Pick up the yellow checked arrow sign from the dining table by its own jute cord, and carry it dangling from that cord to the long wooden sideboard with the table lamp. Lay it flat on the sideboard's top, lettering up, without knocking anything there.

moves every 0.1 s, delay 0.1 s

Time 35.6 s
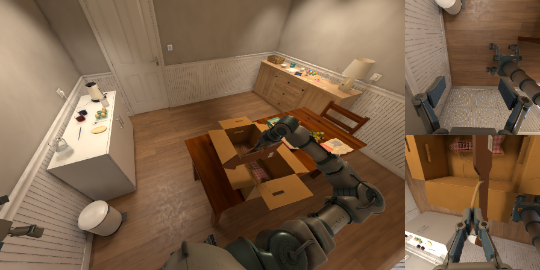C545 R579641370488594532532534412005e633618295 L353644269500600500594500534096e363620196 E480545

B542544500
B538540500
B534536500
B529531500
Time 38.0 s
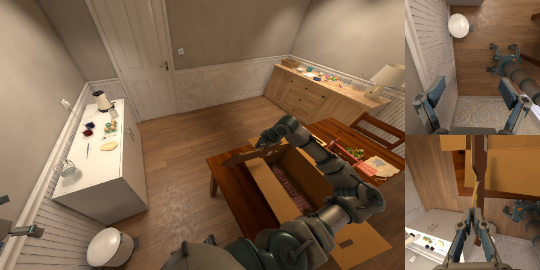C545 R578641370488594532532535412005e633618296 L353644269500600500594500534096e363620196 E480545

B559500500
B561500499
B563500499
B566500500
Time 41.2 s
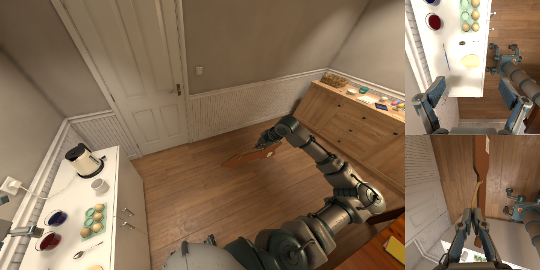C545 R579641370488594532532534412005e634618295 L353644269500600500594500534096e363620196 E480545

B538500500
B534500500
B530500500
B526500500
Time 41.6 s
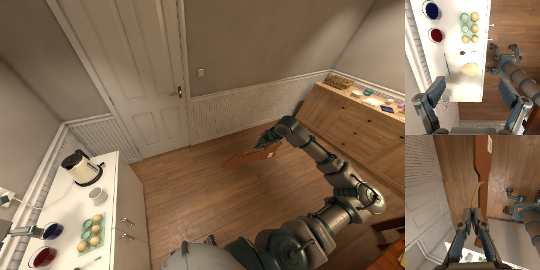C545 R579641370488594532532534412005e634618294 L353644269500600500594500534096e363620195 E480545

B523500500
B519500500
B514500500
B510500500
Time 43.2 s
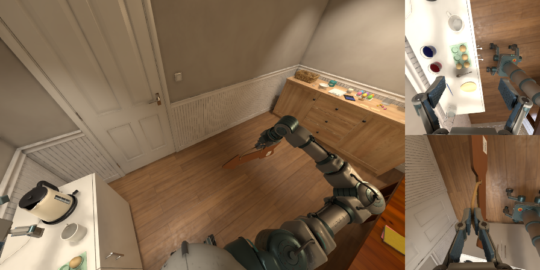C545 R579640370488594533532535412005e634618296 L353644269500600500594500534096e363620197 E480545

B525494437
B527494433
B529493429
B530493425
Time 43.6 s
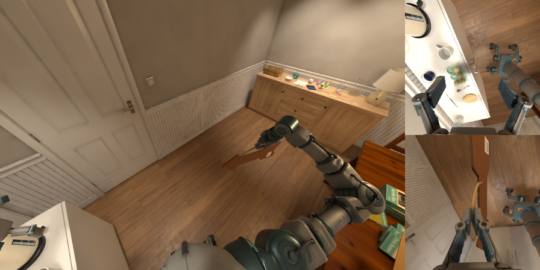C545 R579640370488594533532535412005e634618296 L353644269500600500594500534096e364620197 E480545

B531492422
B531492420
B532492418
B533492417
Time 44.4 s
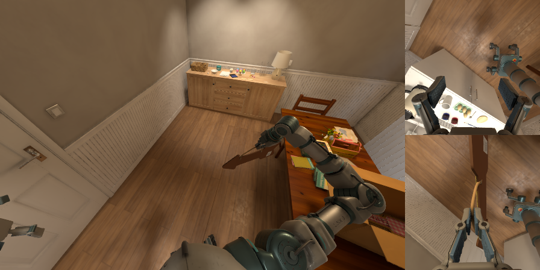C545 R579641370488594532532534412005e634618295 L353644269500600499594500534096e364619196 E480545

B532492418
B531492420
B531492423
B530493425
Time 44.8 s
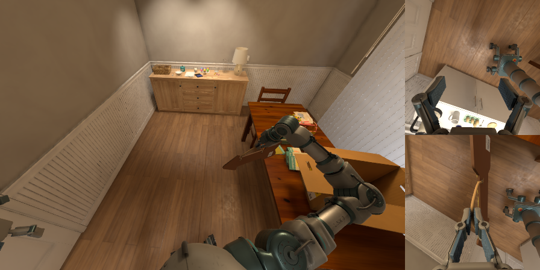C545 R579640370488594533532535412005e634618295 L353644269500600500594500534096e364620196 E480545

B528493429
B526494433
B525494437
B523495442
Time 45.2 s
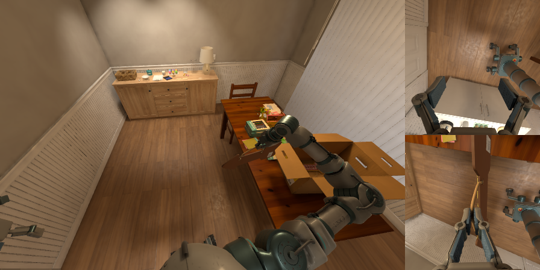C545 R579641370488594532532534412005e634618295 L353644269500600500594500534096e363620196 E480545

B521495447
B519496453
B517497459
B514497465
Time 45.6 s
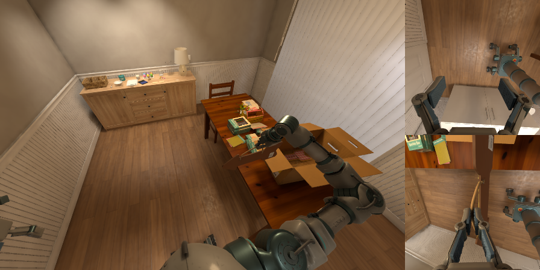C545 R579641370488594532532534412005e633618295 L353644269500600500594500534096e363620196 E480545

B511498471
B509498478
B506499484
B503499491
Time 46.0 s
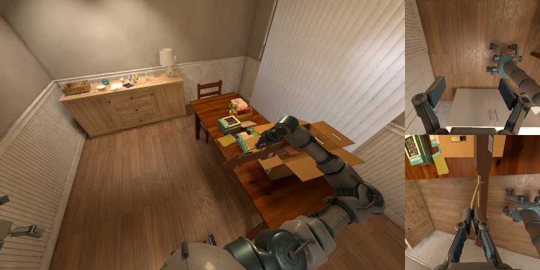C545 R579641370488594532532534412005e633618295 L353644269500600500594500534096e363620196 E480545

hold
hold
hold
hold
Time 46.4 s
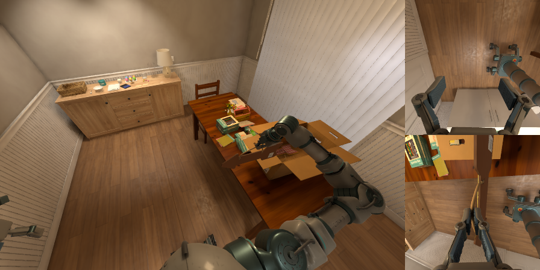C545 R579641370488594532532535412005e633618295 L353644269500600500594500534096e363620196 E480545

hold
hold
hold
hold
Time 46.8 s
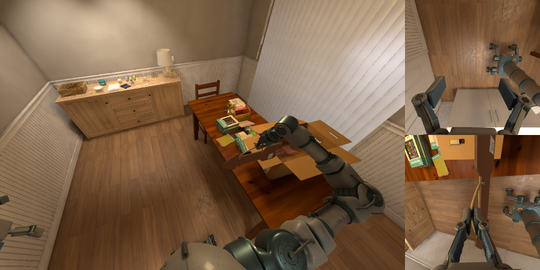C545 R579641370488594532532534412005e633618295 L353644269500600500594500534096e363620196 E480545

hold
hold
hold
hold
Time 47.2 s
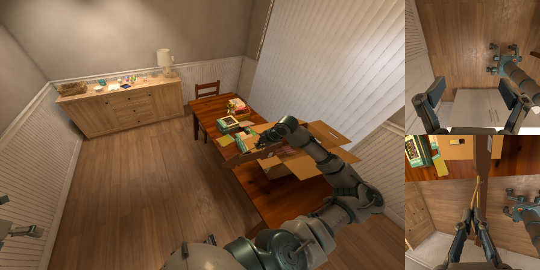C545 R579641370488594532532534412005e633618295 L353644269500600500594500534096e363620196 E480545

hold
hold
hold
hold
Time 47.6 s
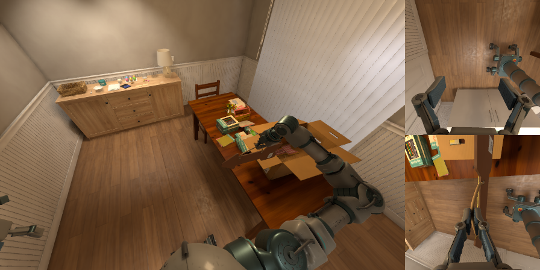C545 R579641370488594532532534412005e633618295 L353644269500600500594500534096e363620196 E480545

hold
hold
hold
hold
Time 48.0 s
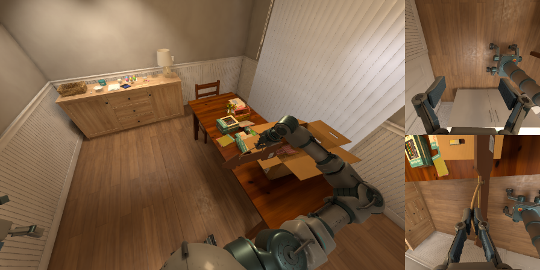C545 R579641370488594532532534412005e633618295 L353644269500600500594500534096e363620196 E480545

hold
hold
hold
hold
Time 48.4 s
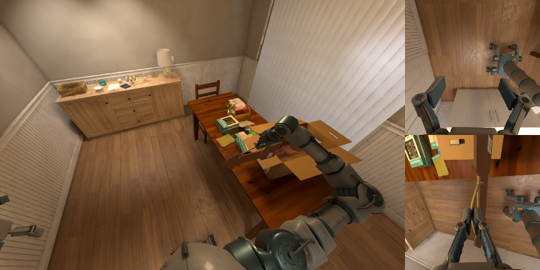C545 R579641370488594532532534412005e633618295 L353644269500600500594500534096e363620196 E480545

hold
hold
hold
hold
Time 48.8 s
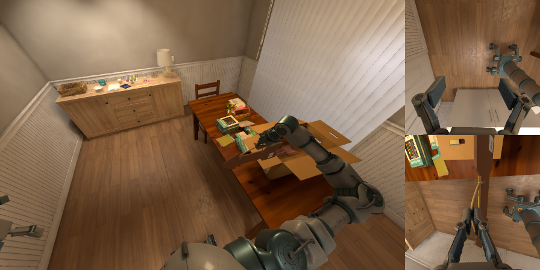C545 R579641370488594532532534412005e633618295 L353644269500600500594500534096e363620196 E480545

hold
B502500500
B506500500
B511500500
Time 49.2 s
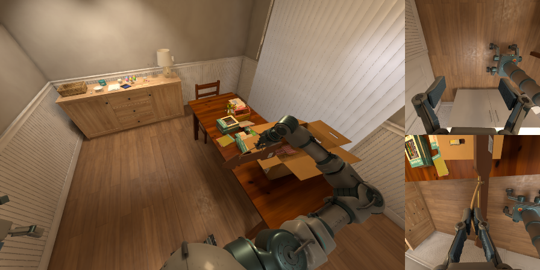C545 R579640371488594533532535412005e633618296 L353644269500600500594500534096e363620197 E480545

B517500500
B522500500
B527499501
B532499501
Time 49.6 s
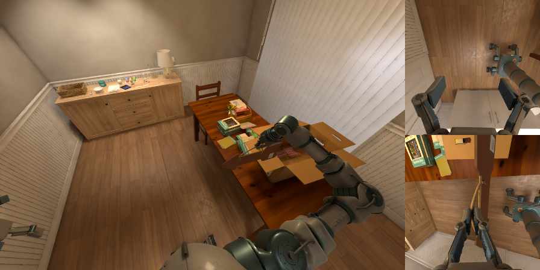C545 R579641371488594532532535412005e633618296 L353644269500600500594500534096e363620197 E480545

B536500500
B540500500
B545499501
B550499501
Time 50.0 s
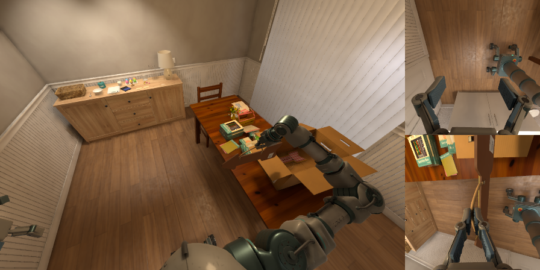C545 R579641371488594533532535412005e633618296 L353644269500600500594500534096e363620197 E480545

B553499501
B556499501
B560499501
B563499500
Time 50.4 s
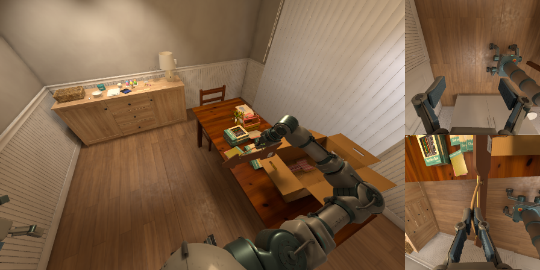C545 R579641371488594532532535412005e633618296 L353644269500600500594500534096e363620197 E480545

B565499500
B568500501
B570500501
B572499501
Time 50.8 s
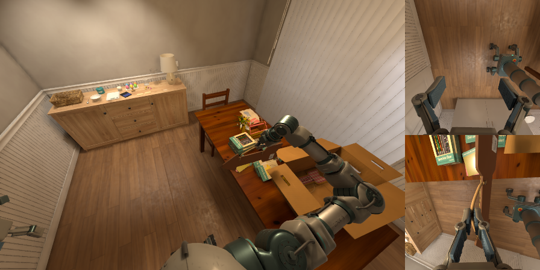C545 R578641370488594532532534412005e633618296 L353644269500600500594500534096e363620196 E480545

B573499501
B574499501
B574499501
B575499501
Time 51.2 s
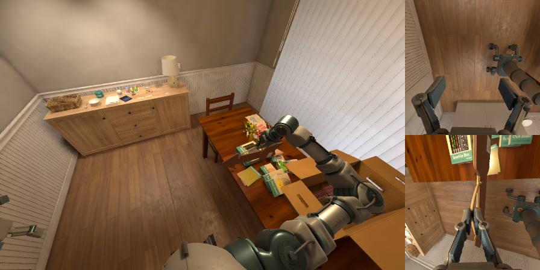C545 R579641370488594532532534412005e633618295 L353644269500600500594500534096e363620196 E480545

B574499501
B574499501
B573499501
B572499501
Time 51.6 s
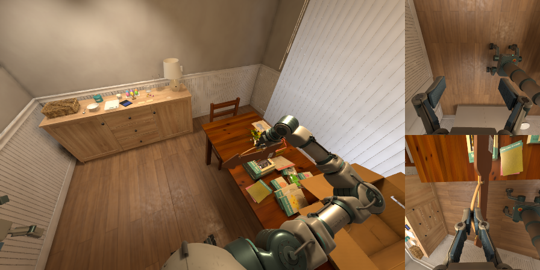C545 R579641370488594532532534412005e633618295 L353644269500600500594500534096e363620196 E480545

B570499501
B569499501
B566499501
B563499501
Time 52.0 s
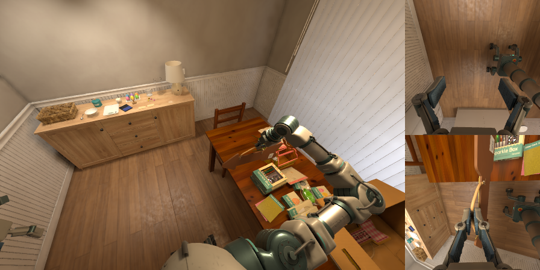C545 R579641370488594532532534412005e633618295 L353644269500600500594500534096e363620196 E480545

B560499501
B557499501
B554500501
B550500500
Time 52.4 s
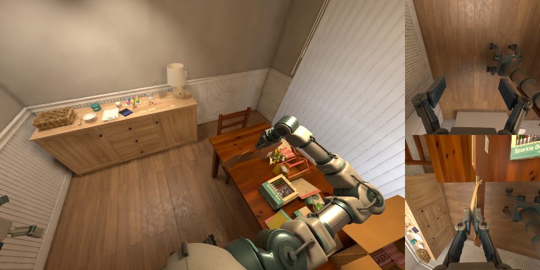C545 R579641370488594532532534412005e633618295 L353644269500600500594500534096e363620195 E480545

B546499500
B542499501
B538499501
B533500500
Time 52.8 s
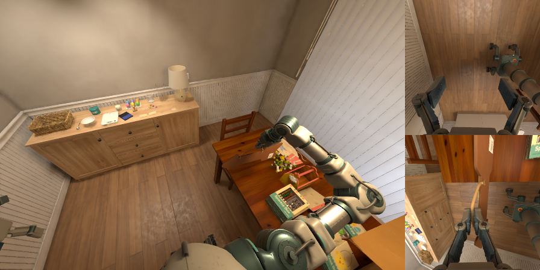C545 R579641370488594532532534412005e634618295 L353644269500600500594500534096e363620195 E480545

B528500500
B523500500
B518499500
B513500500
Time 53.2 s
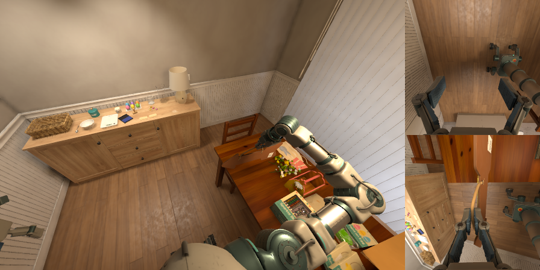C545 R579641370488594532532534412005e634618294 L353644269500600500594500534096e363620195 E480545

B508500501
hold
B503500500
B507500500
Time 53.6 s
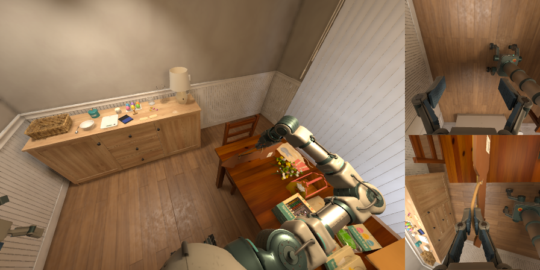C545 R579641370488594532532534412005e633618295 L353644269500600500594500534096e363620196 E480545

B513499500
B519499500
B524499500
B529499500
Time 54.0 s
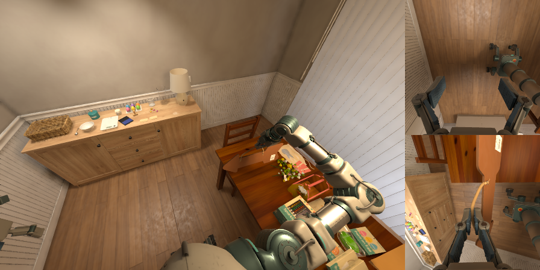C545 R578641371488594532532535412005e633618296 L353644269500600500594500534096e363620197 E480545

B533499500
B538499500
B543499500
B547499500
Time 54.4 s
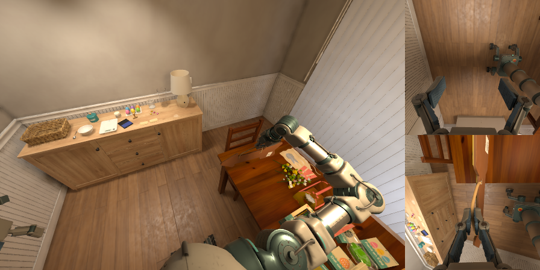C545 R578641371488594533532535412005e633618296 L353644269500600500594500534096e362620197 E480545

B551499500
B555498500
B558498500
B561498500
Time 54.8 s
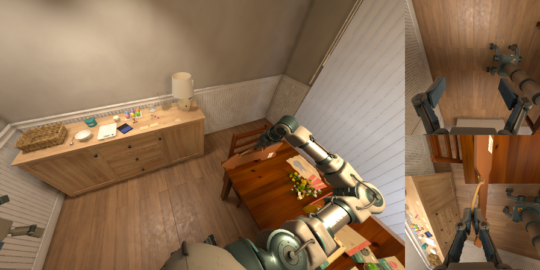C545 R579641371488594533532535412005e633618296 L353644269500600500594500534096e363620197 E480545

B564498501
B567498501
B569498500
B570498500
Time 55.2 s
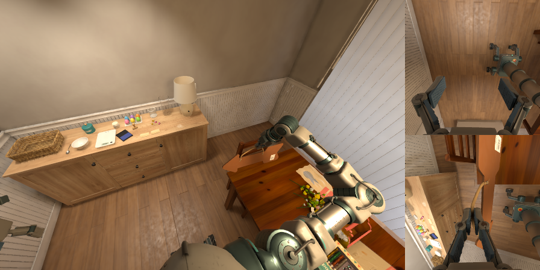C545 R579641370488594532532534412005e633618296 L353644269500600500594500534096e363620196 E480545

B572498500
B573498500
B574498500
B574498500
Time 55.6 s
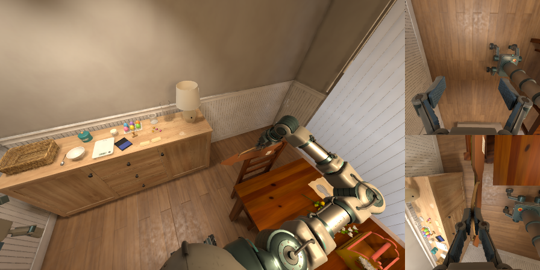C545 R579641370488594532532534412005e633618295 L353644269500600500594500534096e363620196 E480545

B575498501
B574498501
B573498500
B572498500
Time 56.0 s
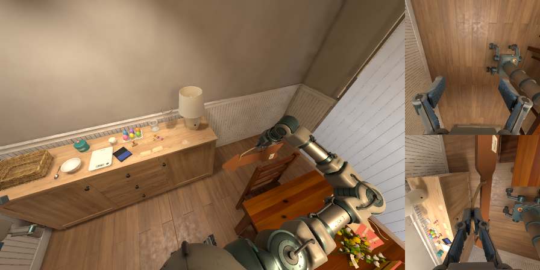C545 R579641370488594532532534412005e633618295 L353644269500600500594500534096e363620196 E480545

B571498500
B569497500
B567498500
B564498500
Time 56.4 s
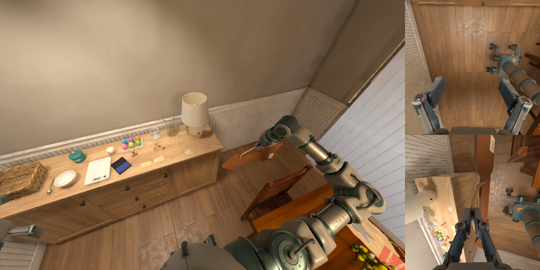C545 R579641370488594532532534412005e634618295 L353644269500600500594500534096e363620196 E480545

B560498500
B557498501
B554499501
B550499500
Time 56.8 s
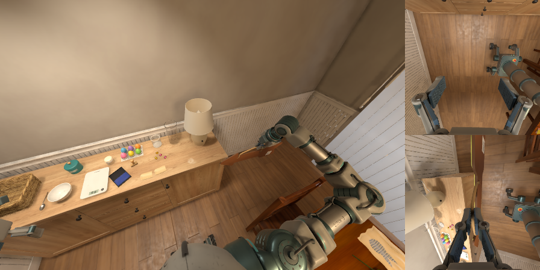C545 R579641370488594532532534412005e633618295 L353644269500600500594500534096e363620195 E480545

B547499500
B543499500
B538499500
B532499500
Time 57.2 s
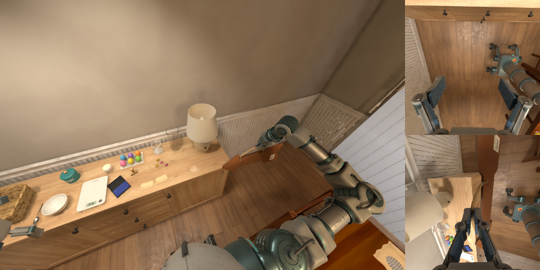C545 R579641370488594532532534412005e634618294 L353644269500600500594500534096e363620195 E480545

B528499500
B523499500
B518499500
B512499500
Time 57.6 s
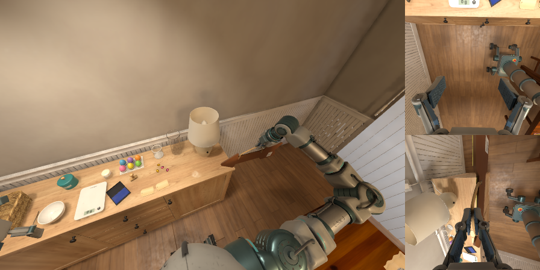C545 R579641370488594532532534412005e634618294 L353644269500600500594500534096e363620195 E480545

B507500500
hold
hold
hold
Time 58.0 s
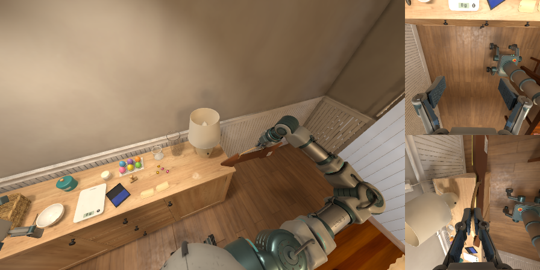C545 R579641370488594532532534412005e633618295 L353644269500600500594500534096e363620196 E480545

hold
hold
hold
hold
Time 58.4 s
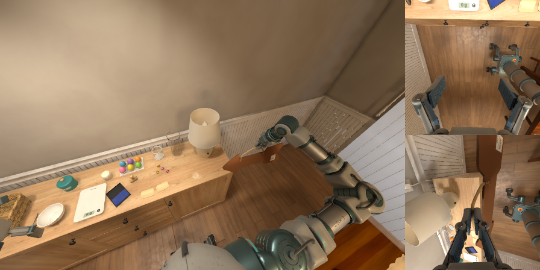C545 R579641370488594532532534412005e633618295 L353644269500600500594500534096e363620196 E480545

hold
hold
hold
hold
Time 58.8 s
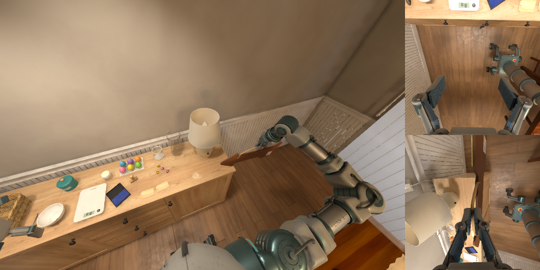C545 R579641370488594532532534412005e633618295 L353644269500600500594500534096e363620196 E480545

hold
hold
hold
hold
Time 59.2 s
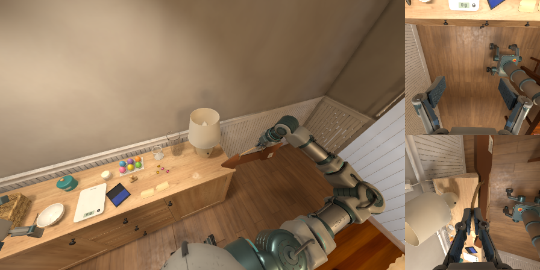C545 R579641370488594532532534412005e633618295 L353644269500600500594500534096e363620196 E480545

hold
hold
hold
hold
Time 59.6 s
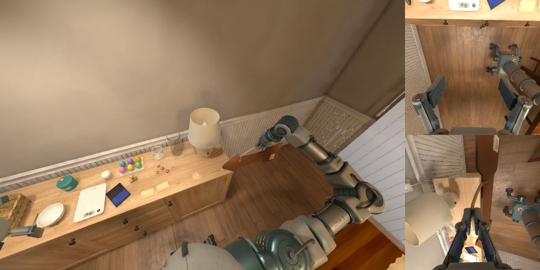C545 R579641370488594532532534412005e633618295 L353644269500600500594500534096e363620196 E480545

hold
hold
hold
hold
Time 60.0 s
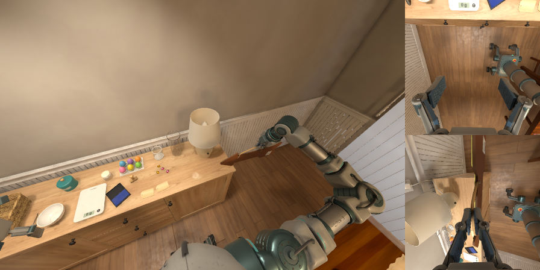C545 R579641370488594532532534412005e633618295 L353644269500600500594500534096e363620196 E480545

hold
hold
hold
hold
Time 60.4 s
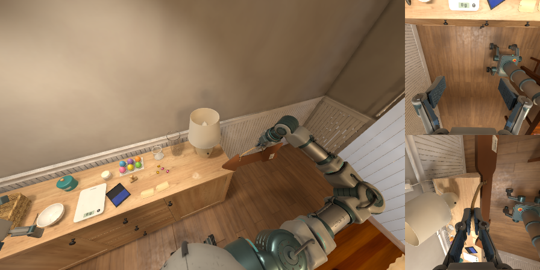C545 R579641370488594532532534412005e633618295 L353644269500600500594500534096e363620196 E480545

hold
hold
hold
hold
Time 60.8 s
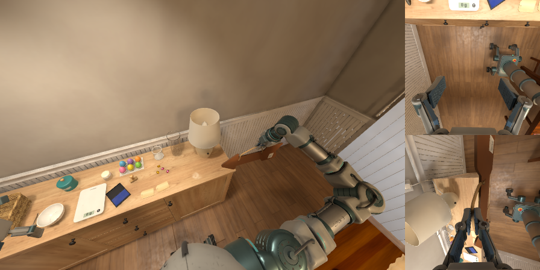C545 R579641370488594532532534412005e633618295 L353644269500600500594500534096e363620196 E480545

hold
hold
hold
hold
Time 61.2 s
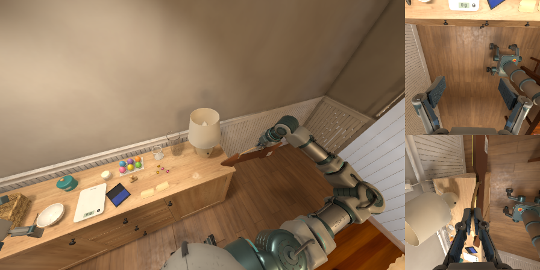C545 R579641370488594532532534412005e633618295 L353644269500600500594500534096e363620196 E480545

hold
hold
hold
hold
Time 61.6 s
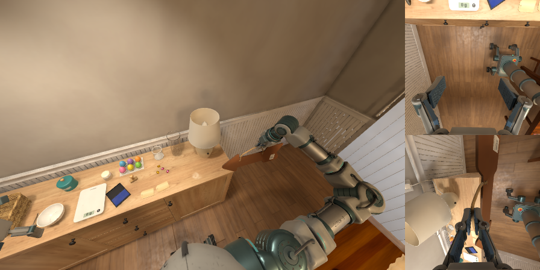C545 R579641370488594532532534412005e633618295 L353644269500600500594500534096e363620196 E480545

hold
hold
hold
hold
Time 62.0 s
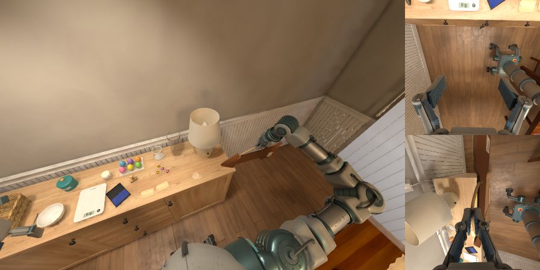C545 R579641370488594532532534412005e633618295 L353644269500600500594500534096e363620196 E480545

hold
hold
hold
hold
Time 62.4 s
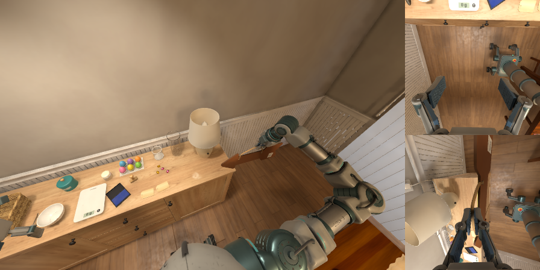C545 R579641370488594532532534412005e633618295 L353644269500600500594500534096e363620196 E480545

hold
hold
hold
hold
